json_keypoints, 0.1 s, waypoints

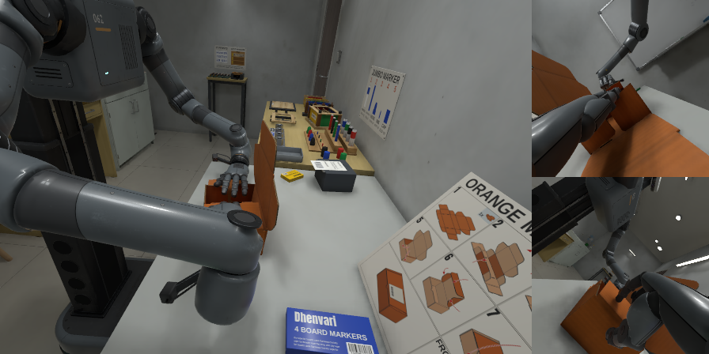R 452 -294 887, 5 66 -75, -25 73 63, 29, tips 17 15 123, 26 78 125, 6 44 75, -13 41 67. L 425 -63 804, -3 -59 -81, -11 81 -58, 28, tips 58 -103 74, 33 -142 97, 6 -153 101, -22 -145 94. Base. Camera 519 -720 1249, 2 88 -47, 100 3 8
{"right": {"points": [446.0, -373.9, 977.1, 457.8, -312.3, 871.9, 445.7, -276.4, 902.9], "thumb": [16.9, 15.4, 123.4], "index": [26.3, 77.6, 124.8], "middle": [5.6, 44.0, 74.6], "ring": [-13.1, 40.6, 67.2]}, "left": {"points": [428.1, 7.8, 901.0, 421.9, -43.6, 790.1, 427.2, -82.0, 817.9], "thumb": [57.6, -103.5, 73.7], "index": [33.3, -142.3, 96.6], "middle": [5.6, -153.2, 101.2], "ring": [-22.0, -145.3, 93.6]}, "base": [0.0, 0.0, 0.000]}

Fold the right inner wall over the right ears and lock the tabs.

{"right": {"points": [439.3, -344.6, 982.6, 453.9, -292.3, 872.9, 442.0, -253.8, 900.5], "thumb": [16.9, 15.8, 123.4], "index": [26.2, 77.7, 124.5], "middle": [5.6, 43.3, 74.5], "ring": [-13.1, 39.9, 67.1]}, "left": {"points": [426.3, 7.5, 894.0, 420.7, -42.1, 782.1, 425.9, -82.4, 810.7], "thumb": [63.5, -100.1, 74.5], "index": [33.6, -141.9, 96.9], "middle": [5.6, -152.5, 101.8], "ring": [-21.1, -145.4, 93.0]}, "base": [0.0, 0.0, 0.001]}
